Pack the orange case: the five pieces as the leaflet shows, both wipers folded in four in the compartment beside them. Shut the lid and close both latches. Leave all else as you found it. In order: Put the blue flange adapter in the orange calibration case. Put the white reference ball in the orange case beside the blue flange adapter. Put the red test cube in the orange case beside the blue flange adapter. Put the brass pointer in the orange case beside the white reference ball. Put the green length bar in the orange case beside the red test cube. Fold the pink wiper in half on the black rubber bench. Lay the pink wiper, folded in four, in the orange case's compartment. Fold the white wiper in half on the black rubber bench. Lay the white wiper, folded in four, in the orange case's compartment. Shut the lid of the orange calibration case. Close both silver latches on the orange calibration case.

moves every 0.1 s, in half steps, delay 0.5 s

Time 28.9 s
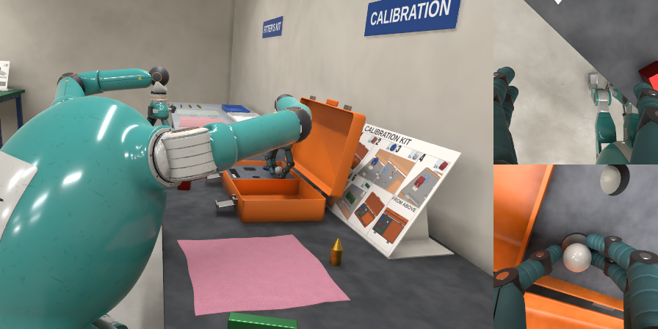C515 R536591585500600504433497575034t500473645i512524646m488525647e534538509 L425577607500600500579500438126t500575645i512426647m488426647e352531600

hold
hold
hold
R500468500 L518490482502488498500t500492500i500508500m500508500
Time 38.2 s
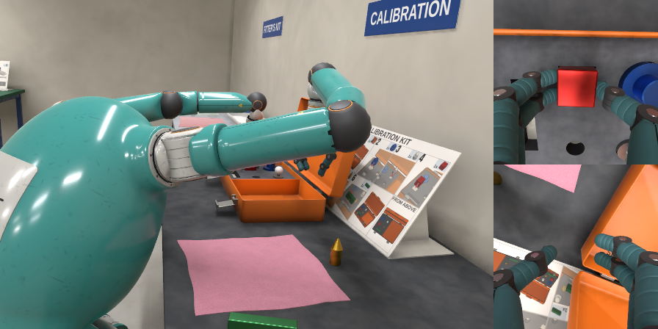C515 R549564503500600500433500575041t500470645i512529646m488529647e548526432 L511590606497598517599500517037t500528645i512474646m488475646e438539584

Lt500506500i500493500m500492500
Lt500504500m500494500
Li500496500
hold
hold
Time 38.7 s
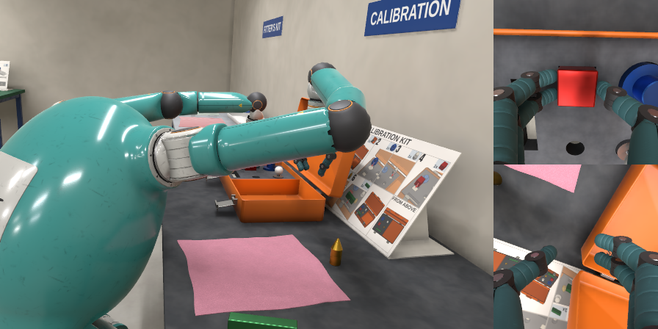C515 R549564503500600500433500575041t500470645i512529646m488529647e548526432 L511590606497598517599500517041t500531645i512472647m488472647e438539584

L500494500
L500490500
L500492500
hold
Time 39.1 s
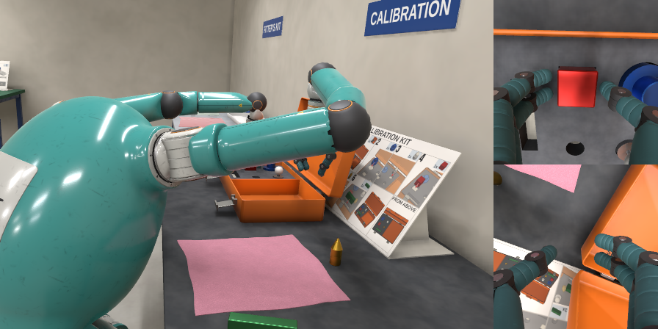C515 R549564503500600500433500575041t500470645i512529646m488529647e548526432 L511590606497598517599500517053t500536645i512466647m488466646e438539584

hold
L500468500
L498436500
L486424497
L468432495498502500500
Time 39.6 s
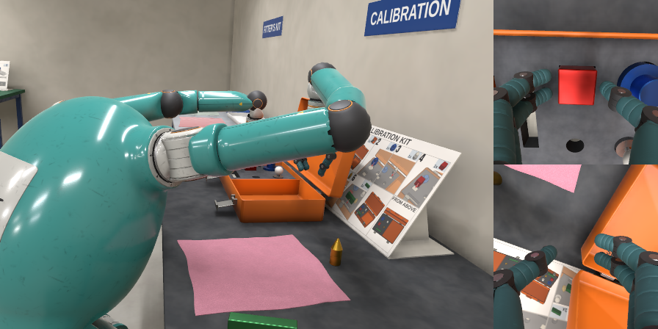C515 R549564503500600500433500575041t500470645i512529646m488529647e548526432 L511589606497598517599500517053t500536645i512466647m488466646e439538584

L443446490496500500500
L419464486496500500500
L405480482494500499500
L399486482494500499500
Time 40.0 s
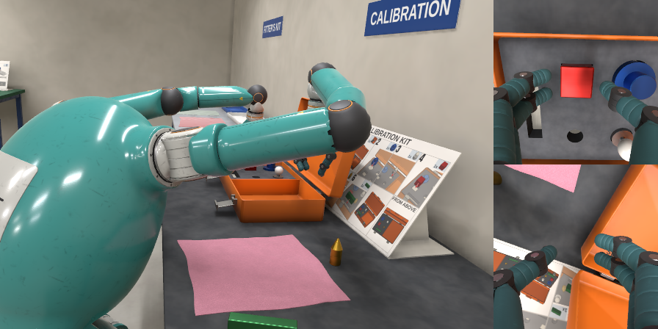C515 R549564503500600500433500575041t500470645i512529646m488529647e548526432 L510580606497598517599500517053t500536645i512466647m488466646e438533583

L397490481494500499500e395478541
L400492480494500499500e398474530
L398492479494500499500e401486524
L398494479492500501500e404494518
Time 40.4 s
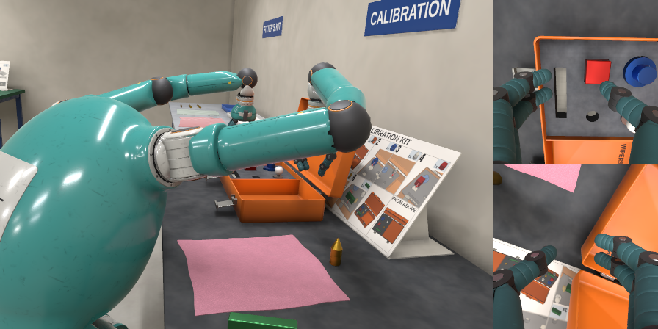C515 R549564503500600500433500575041t500470645i512529646m488529647e548526432 L496570603498599515599500516053t500536645i512466647m488466646e421528595

L398492479492500501500
L400492480494500501500
L400492480494500499500
L400492480494500499500
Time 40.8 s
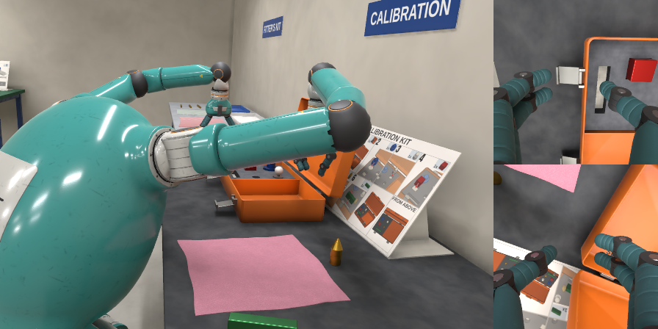C515 R549564503500600500433500575041t500470645i512529646m488529647e548526432 L474568599499599511599499516053t500536645i512466647m488466646e398524603

L399492482494500501500
L399492482492500501500
L400492480
L406492480494500499500
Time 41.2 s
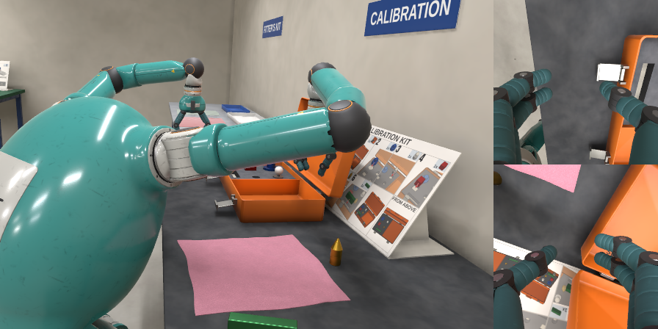C515 R549564503500600500433500575041t500470645i512529646m488529647e548526432 L451567594499600507599500516053t500536645i512466647m488466646e376524604

L443496488
L480500496
hold
hold
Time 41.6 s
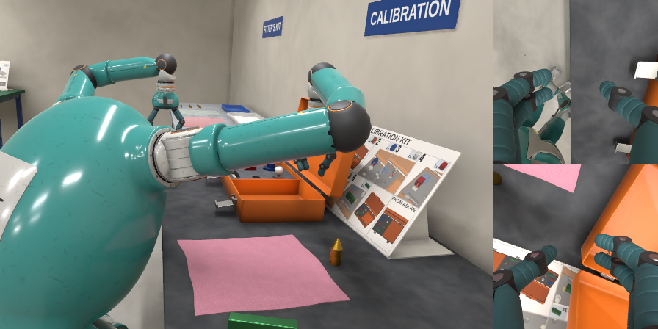C515 R549564503500600500433500575041t500470645i512529646m488529647e548526432 L429565590500600502599499516053t500536645i512466647m488466646e354524599

hold
B500502497
B501506492
B502510486
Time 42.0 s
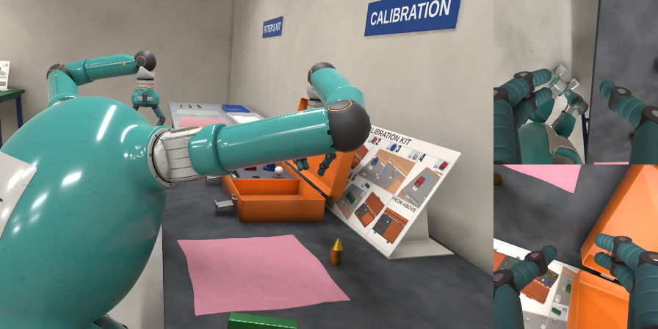C515 R549564503500600500433500575041t500470645i512529646m488529647e548526432 L419564588501600500599499516053t500536645i512466647m488466646e346524595

R498500502 B503514481
B503518476
B504522471
B505525467
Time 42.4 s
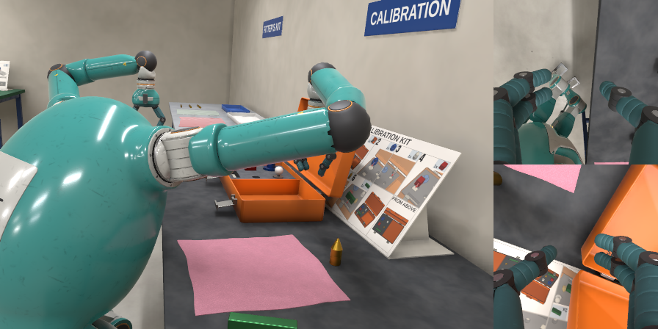C515 R549564503500600500434500575041t500470645i512529646m488529647e547526431 L419564588500600500599500515053t500536645i512466647m488466646e347524597

B506527463
B506530459
B507533456
B508535453
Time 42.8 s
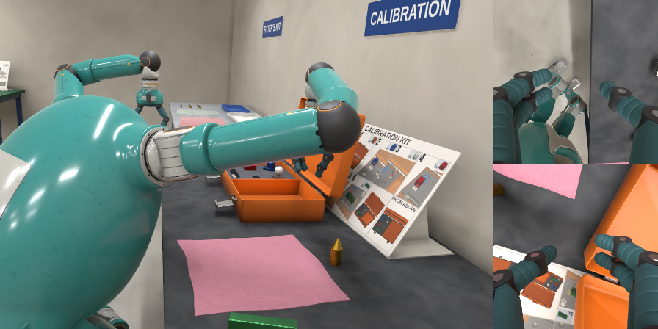C515 R546564499500600500439500579041t500470645i512529646m488529647e538526427 L422564593500600500600500509053t500536645i512466647m488466646e351524607

B508535451
B508536451
B508537450
B508537450
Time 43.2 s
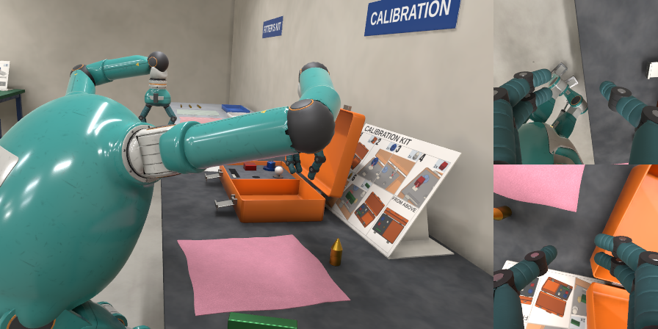C515 R541564494500600500447500585041t500470645i512529646m488529647e528526424 L427564600500600500600500499053t500536645i512466647m488466646e357524620

B508537449
B508536451
B508535453
B507534454
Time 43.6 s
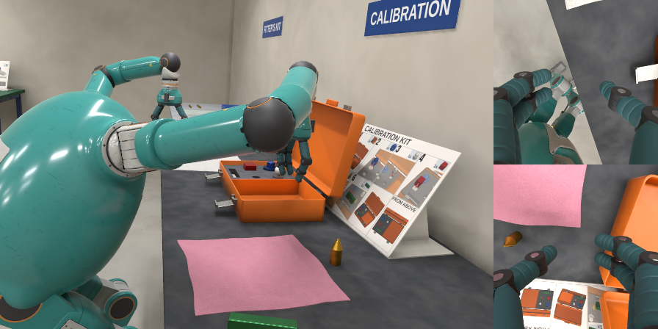C515 R533564488500600500460500592041t500470645i512529646m488529647e509526420 L436564609500600500599500484053t500536645i512466647m488466646e369524639

B506531457
B506528461
B506525465
B505522470
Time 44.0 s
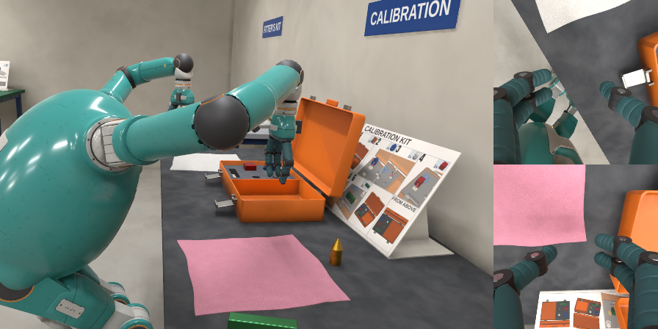C515 R522564482501600500476500597041t500470645i512529646m488529647e485526419 L447564618500600500595500468053t500536645i512466647m488466646e389524661

B504520474
B503516479
B502512484
B501508489
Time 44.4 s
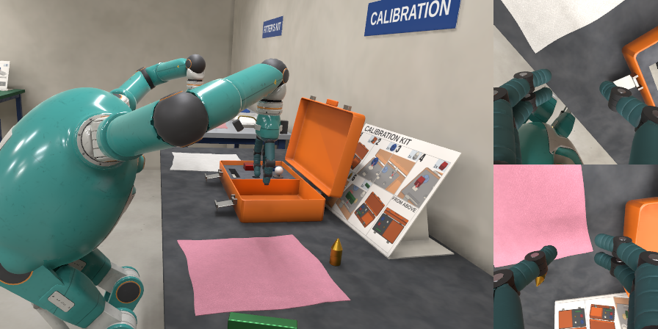C515 R515564479501600500488500599041t500470645i512529646m488529647e473526420 L456564622500600500590500457053t500536645i512466647m488466646e401524670

hold
hold
hold
hold
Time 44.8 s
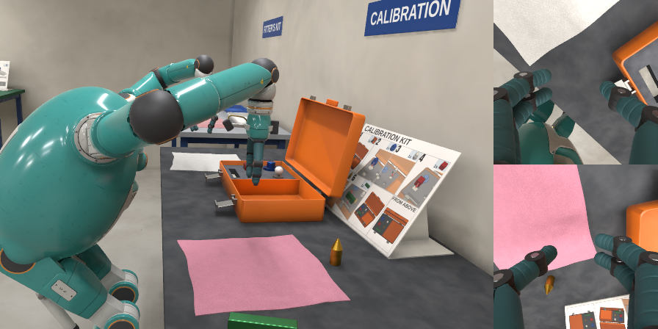C515 R509564477501600500497500600041t500470645i512529646m488529647e461526423 L463564626500600500586500449053t500536645i512466647m488466646e413524678

hold
R539506488500502500500t500499500i500501500m500501500
R577514474500504500500t500498500i500502500m500502500
R592518467500504500500
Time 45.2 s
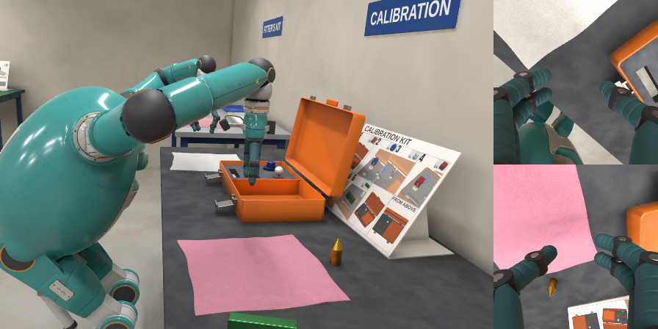C515 R508564477501600500498500600041t500470645i512529646m488529647e460526423 L464564626500600500585500448053t500536645i512466647m488466646e414524679

R592516467500504500500
R592516469498504500500
R592516469498504498500
R592516469500504498500e546506541
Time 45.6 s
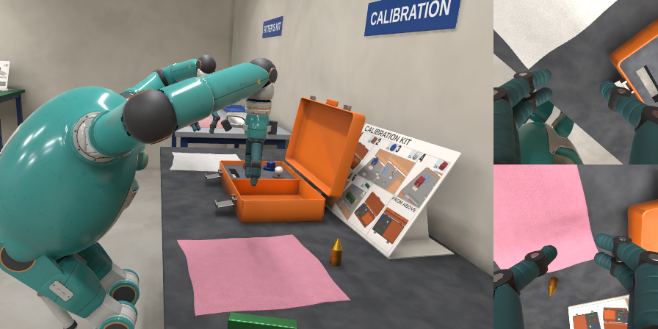C515 R511565476501600500498500600041t500470645i512529646m488529647e462526424 L464564626500600500585500448053t500536645i512466647m488466646e414524679

R592516467500504498500
R592516469498504498500
R585522473498504498500
R562534480
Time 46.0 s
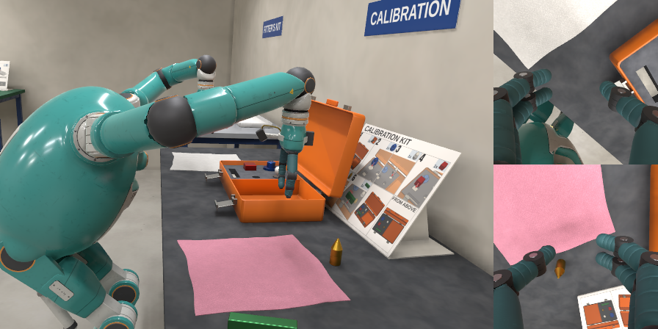C515 R531568469499600500502500600045t500469645i512530646m488530647e471528430 L464564626500600500585500448053t500536645i512466647m488466646e414524679

R535540488498502498500
R517528494
hold
R500500500
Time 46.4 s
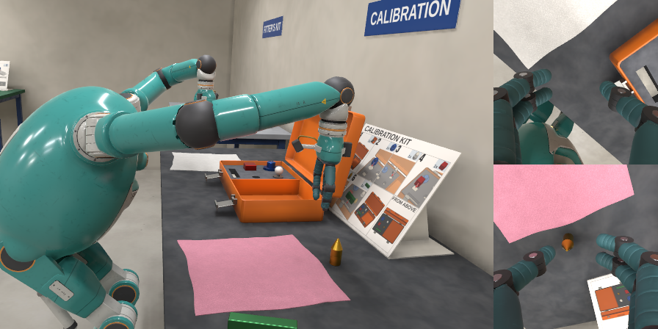C515 R553572461499600501505499600045t500469645i512530646m488530647e485531444 L464564626500600500585500448053t500536645i512466647m488466646e414524679

hold
R500504500
R494528495
R489554491
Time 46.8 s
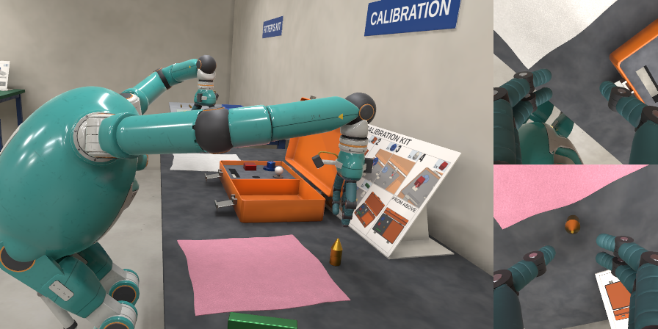C515 R560579459500600500506500600045t500469645i512530646m488530647e488534448 L464564626500600500585500448053t500536645i512466647m488466646e414524679

R489562493
R494560497e493518485
R498556500e499516492
R500550500e500516496
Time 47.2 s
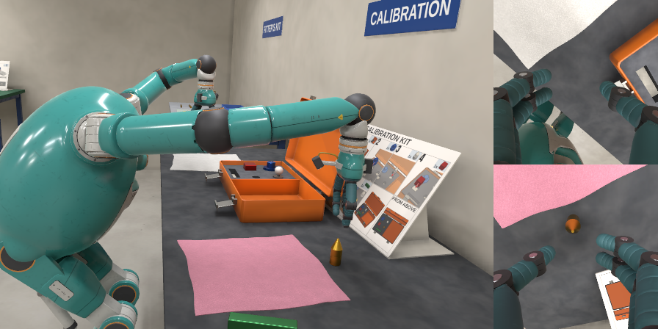C515 R560579459500600500506500600045t500469645i512530646m488530647e488534447 L464564626500600500585500448053t500536645i512466647m488466646e414524679

R500530498e502510498
R500510500
R500500500
Rt500503500i500496500m500496500
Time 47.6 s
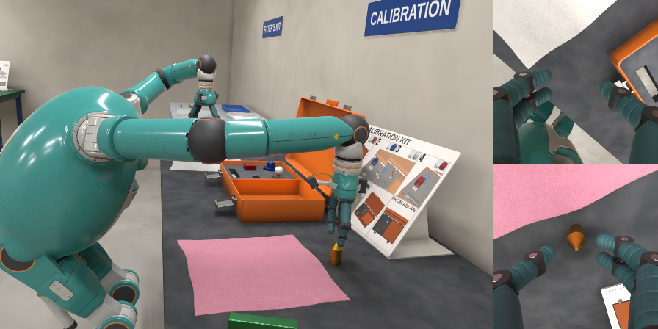C515 R559591457500600500506500600045t500469645i512530646m488530647e486539443 L464564626500600500585500448053t500536645i512466647m488466646e414524679

Rt500504500i500495500m500495500
Rm500495500
Rt500504500i500495500m500495500
Rt500504500i500496500m500495500
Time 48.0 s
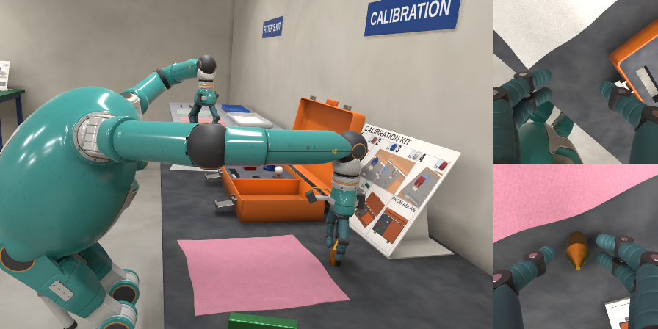C515 R559598457500600500506500600045t500469645i512530646m488530647e486541442 L464564626500600500585500448053t500536645i512466647m488466646e414524679

Rt500504500i500496500m500495500
Rt500504500i500496500m500495500
Rt500504500i500496500m500495500
Rt500504500i500496500m500495500
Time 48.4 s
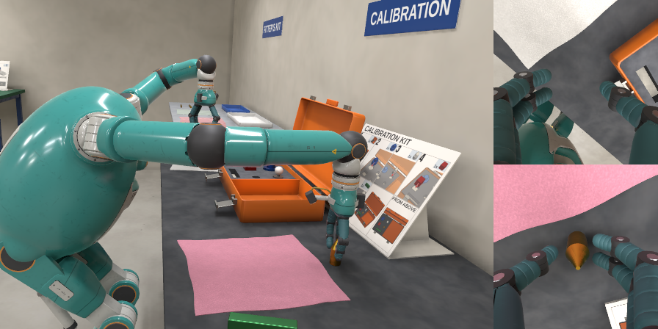C515 R559598457500600500506500600037t500472645i512526646m488526647e486541442 L464564626500600500585500448053t500536645i512466647m488466646e414524679

Rt500504500i500496500m500495500
Rt500504501i500496501m500499500
Rt500504500i500496500
Rt500499500i500495500
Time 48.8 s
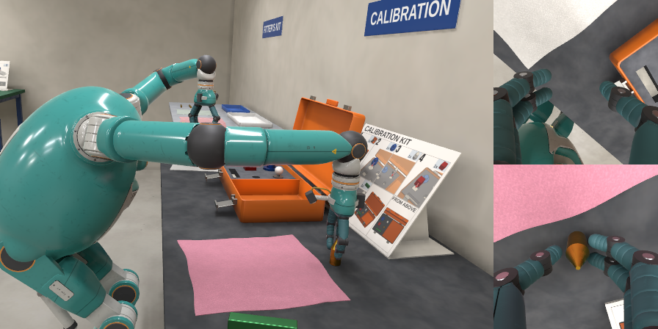C515 R559598457500600500506500600026t500477645i512521646m488520647e486541442 L464564626500600500585500448053t500536645i512466647m488466646e414524679

Rt500503499i500497499m500495499
Rt500509496i500493497m500490497
Rt500513495i500492496m500489496
Ri500493497m500491497
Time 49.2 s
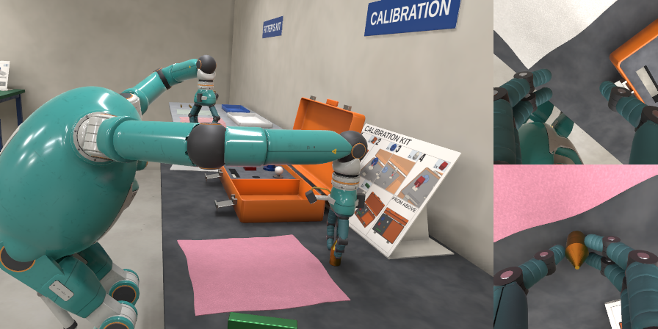C515 R559598457500600500506500600020t500481646i512517647m488518647e486541442 L464564626500600500585500448053t500536645i512466647m488466646e414524679

Rm500491497
Rt500512496i500493498
Rm500490497
Ri500492498
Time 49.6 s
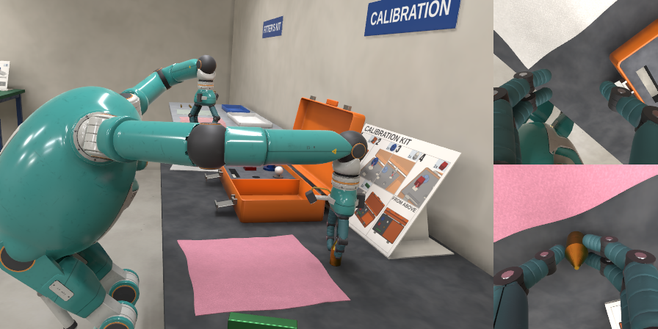C515 R559598457500600500506500600018t500481645i512515646m488516647e486541442 L464564626500600500585500448053t500536645i512466647m488466646e414524679

R500494500t500513495i500491497m500489496
R500468500
R500440500t500514494i500490496m500488495
R500424502500500500500t500515494i500489496m500487495
R499424506t500516494
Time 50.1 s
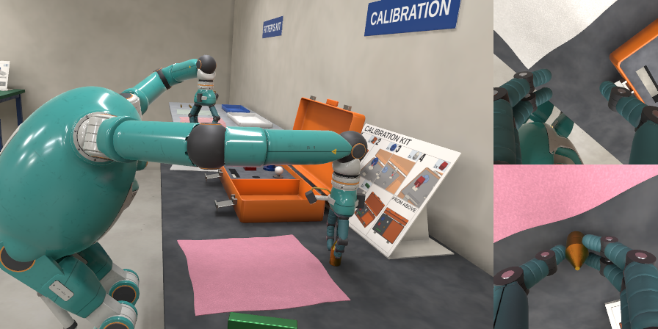C515 R559598457500600500506500600017t500482645i512515646m488516647e486541442 L464564626500600500585500448053t500536645i512466647m488466646e414524679

R494426523
R486432543
R477450566e499476508
R471468585e499478508
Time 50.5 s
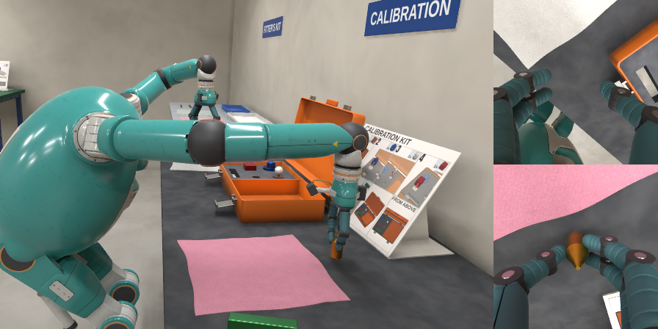C515 R559590457500600500506500600017t500482645i512515646m488516647e486537443 L464564626500600500585500448053t500536645i512466647m488466646e414524679

R466484599
R463494605
R463498607
R463498607
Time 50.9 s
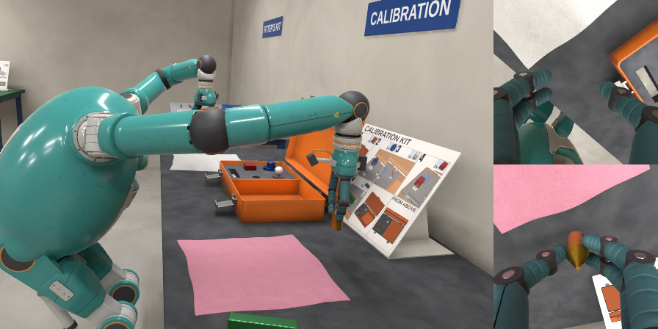C515 R557576462500600500506500600016t500482645i512515646m488516647e486533445 L464564626500600500585500448053t500536645i512466647m488466646e414524679

R463498607502500502500e518494536
R461498607e520490542
R461498609e521492548
R463498607e522496555
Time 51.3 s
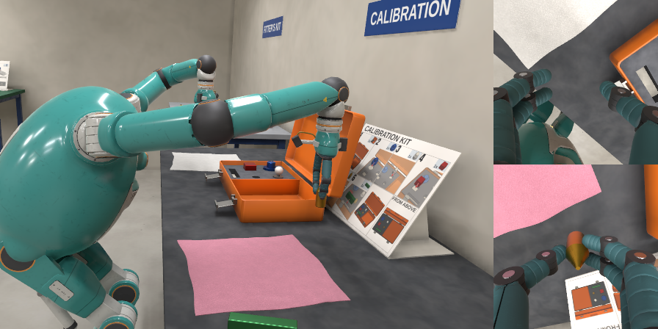C515 R549572486501600499506500600016t500482645i512515646m488516647e488530448 L464564626500600500585500448053t500536645i512466647m488466646e414524679

R463500605e522494561
R463498605
R463498605
R465500605
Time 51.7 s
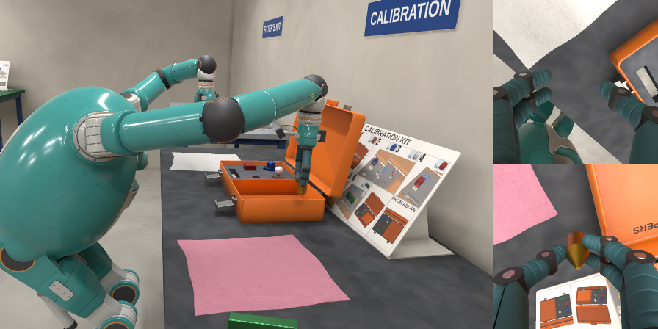C515 R541572509500600500506500600016t500482645i512515646m488516647e492529458 L464564626500600500585500448053t500536645i512466647m488466646e414524679

R463500605
R463498603e506490581
R463498607
R463498605
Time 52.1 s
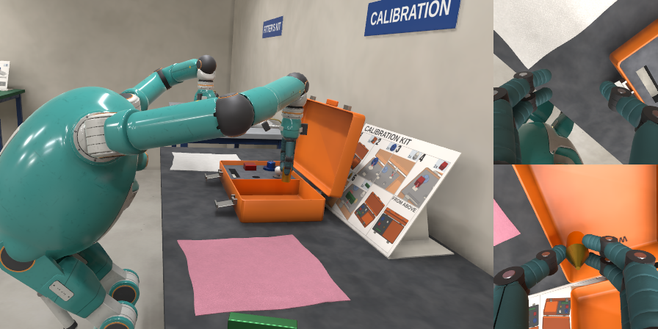C515 R533572533500600500506500600016t500482645i512515646m488516647e497528472 L464564626500600500585500448053t500536645i512466647m488466646e414524679

R465502601500500500500
R468504591
R474516574e487504565
R480524554e489504545
